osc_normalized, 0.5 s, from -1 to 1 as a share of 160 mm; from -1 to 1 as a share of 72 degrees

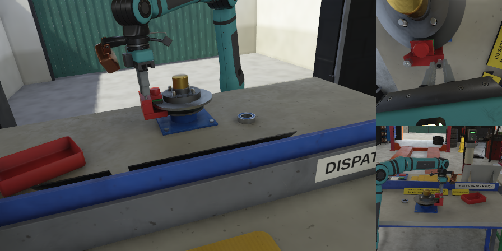R 403 -564 136, 0 0 -100, 100 -2 0, 18. Camera 1168 -785 371, -82 38 -42, 45 89 -8

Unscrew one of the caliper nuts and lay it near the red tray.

[-0.054, -0.440, -0.172, 0.001, 0.000, -0.348, 1.00]
